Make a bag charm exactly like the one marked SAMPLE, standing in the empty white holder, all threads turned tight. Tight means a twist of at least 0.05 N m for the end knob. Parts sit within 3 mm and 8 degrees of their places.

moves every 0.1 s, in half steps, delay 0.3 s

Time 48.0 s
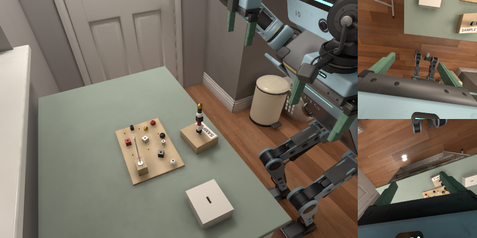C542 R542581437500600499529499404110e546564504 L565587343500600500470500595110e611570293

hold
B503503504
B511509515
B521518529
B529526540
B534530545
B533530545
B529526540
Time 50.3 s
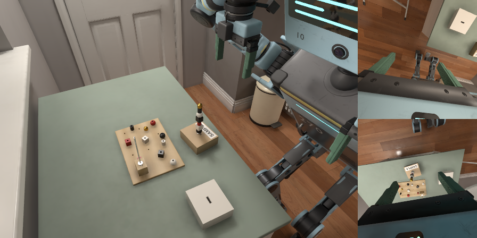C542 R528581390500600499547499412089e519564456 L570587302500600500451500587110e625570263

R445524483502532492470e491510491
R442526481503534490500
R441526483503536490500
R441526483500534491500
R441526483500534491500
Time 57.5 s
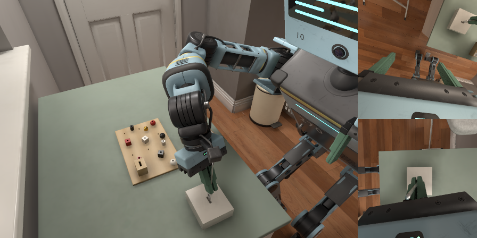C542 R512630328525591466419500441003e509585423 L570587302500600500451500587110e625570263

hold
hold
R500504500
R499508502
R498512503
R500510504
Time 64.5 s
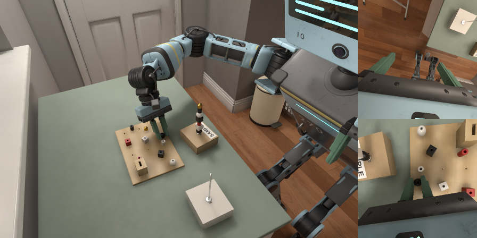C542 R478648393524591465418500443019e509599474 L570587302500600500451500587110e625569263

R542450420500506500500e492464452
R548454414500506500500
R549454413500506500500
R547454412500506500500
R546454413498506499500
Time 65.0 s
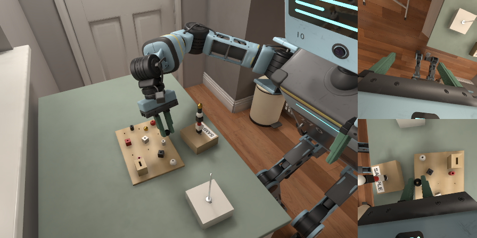C542 R485633378523591465416500446019e508591463 L570587302500600500451500587110e625570263

R549456413498508499500e505464434
R546456413499508502500e509460430
R545456415499506502500e513462427
R545456415500506500500
R544462421500506500500
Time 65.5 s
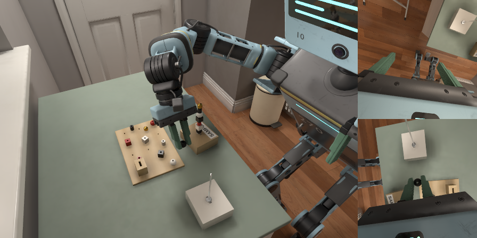C542 R498621355521591463413500451019e508582445 L570587302500600500451500587110e625570263

R541468427498504499500
R532484442498504499500
R522498457
R511504476
R504506493
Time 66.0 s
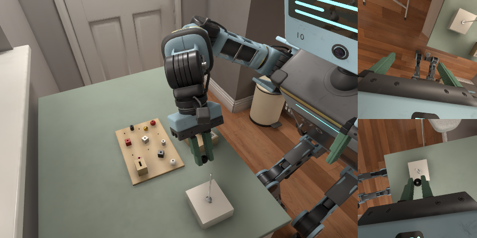C542 R509611335519591463411500455019e511576429 L570587302500600500451500587110e625570263

R500506500
R499504502
hold
hold
R500502500500502500500
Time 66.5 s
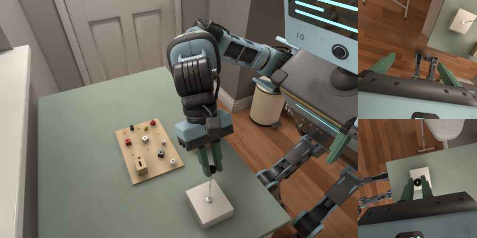C542 R512612329519591462410500456019e513576424 L570587302500600500451500587110e625570263

R501508498
R499514497
R498524499
R500542500e494510506
R502564501
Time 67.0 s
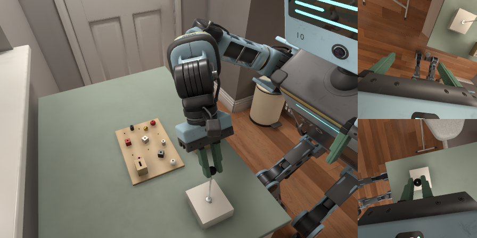C542 R512613329518591462410500457019e512576424 L570587302500600500451500587110e625570263

R499576502
R499582502
R500578500
R500568500
R500546500
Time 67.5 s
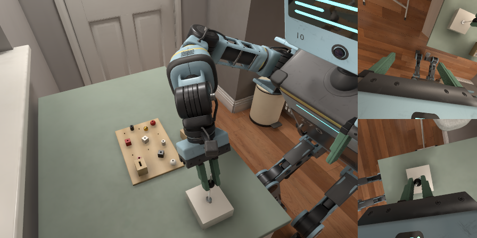C542 R511630329519591462410500457019e509583426 L570587302500600500451500587110e625570263

R500528500
R500512500
R500506500501500503510
R500502500501500503509
R500500500500500500500
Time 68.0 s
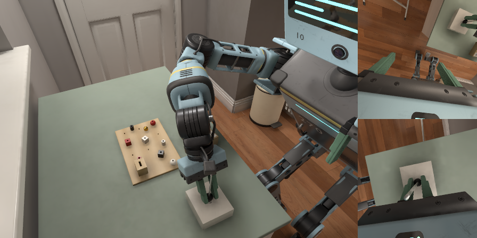C542 R511641329519591462410500457019e507588426 L570587302500600500451500587110e625570263

hold
hold
hold
R492496514
R483494531500498500500e496494528
R464490556500494500500e492498551
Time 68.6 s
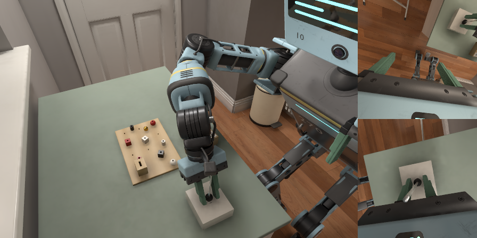C542 R511642329518591462410500457028e507588426 L570587302500600500451500587110e625570263

R448488574500490500500e489506560
R437488581500488500500e491510566
R431492583500486500500
R427494586500484500500
R427496586501482498500
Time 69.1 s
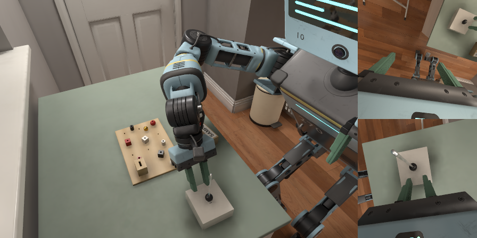C542 R503640342520591463412500453028e505589439 L570587303500600500451500587110e625569263

R428494584501482498500
R429496582500484500500e503506536
R431496583500484500500e502506529
R431496583502484501500e499510518
R435498576502484501500e500508509
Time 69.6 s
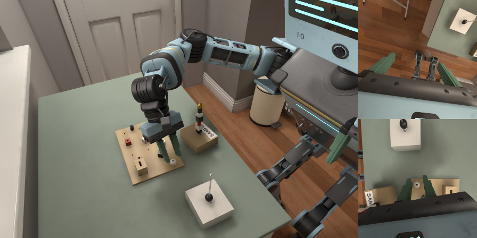C542 R485638363525591466419500441028e505593450 L570587302500600500451500587110e625570263

R439502569500486500500
R454512554500490500500
R467518539502492501500
R482518520
R494512506
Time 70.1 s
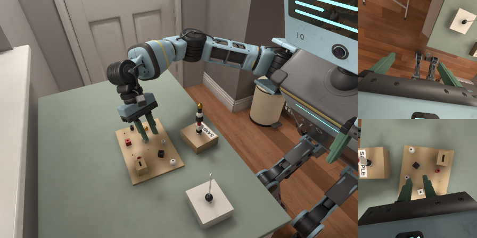C542 R468638384530590470429500430028e505595455 L570587302500600500451500587110e625570263

hold
hold
hold
R500510500500498500500
R500522500
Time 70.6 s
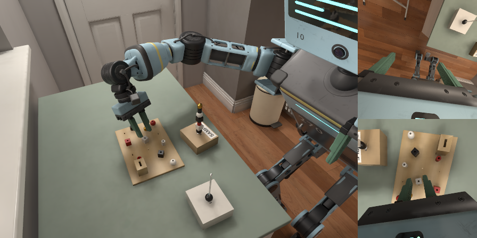C542 R463641390530591471431500427028e504598455 L570587302500600500451500587110e625570263

R500534500498498499500
R500536500
R498530499
R500520500
R500510500
R500504500
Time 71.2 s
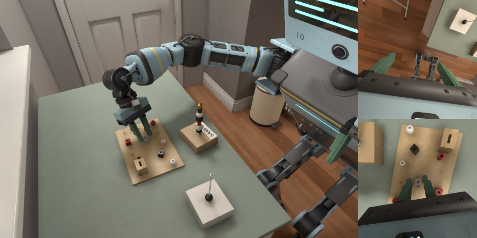C542 R463647389531591471432500426028e504601455 L570587302500600500451500587110e625570263

hold
R500500500502500501472
hold
R500500500
hold
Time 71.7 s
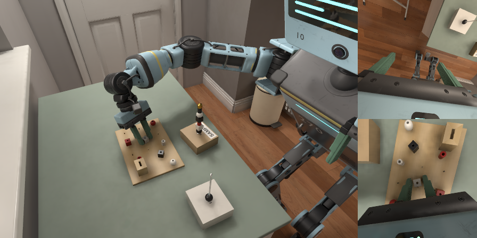C542 R463650389531591471432500426028e504602455 L570587302500600500451500587110e625570263

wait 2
R501486498
R507468492
R524452470500504500500
R543448448500510500500e503470495
R556448433500514500500e507464492
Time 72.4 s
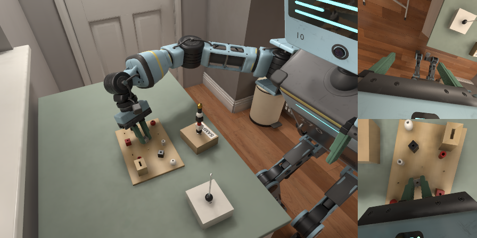C542 R463649389531591472432500426017e504601455 L570587302500600500451500587110e625570263

R561450424498514499500
R564452421498514499500
R564448421498514499500
R563452423500514500500
R563452420500514500500e509462459
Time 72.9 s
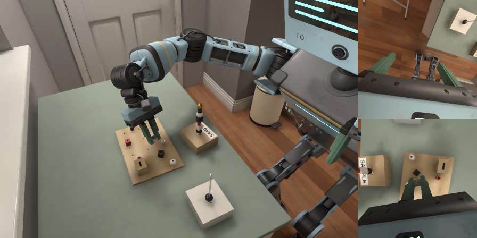C542 R474636375528591469426500433017e505594453 L570587302500600500451500587110e624570263

R562452422500514500500e513458457
R563452423500514500500
R563454423500514500500
R561454424498514499500
R558460429498514499500
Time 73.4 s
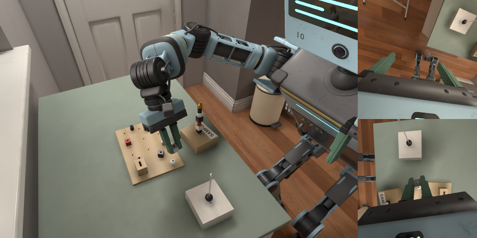C542 R493621352523591465417500444017e507583440 L570587302500600500451500587110e625570263

R554466436500512500500e524468449
R544480445500510500500e522474457
R532494458500508500500
R516504479
R503506495
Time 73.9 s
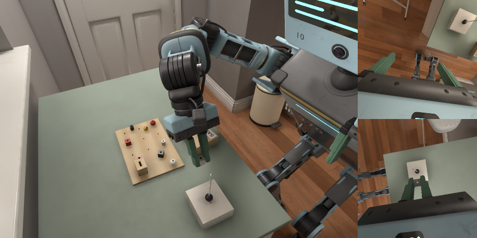C542 R507611334520591463411500454017e512576428 L570587302500600500451500587110e625570263

R500506500
R500504500
hold
hold
hold
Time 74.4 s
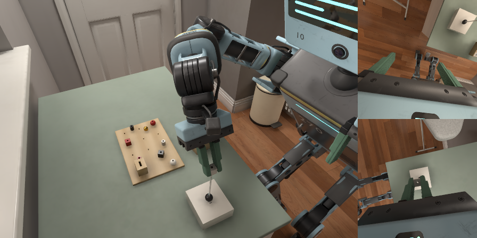C542 R511612329518591462410500457017e513574424 L570587302500600500451500587110e625570263

R499508502
R500520500
R500534500
R500546500
R499564502
R500576500
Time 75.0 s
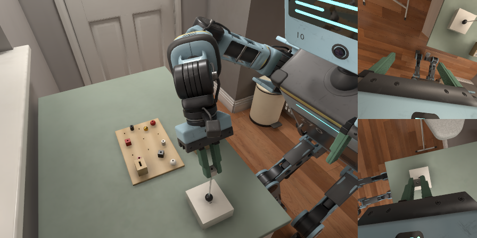C542 R512615329518591462410500457017e512576424 L570587302500600500451500587110e625570263

R500574500e488526505
R500562500499500502500
R500542500
R500526500
R500512500
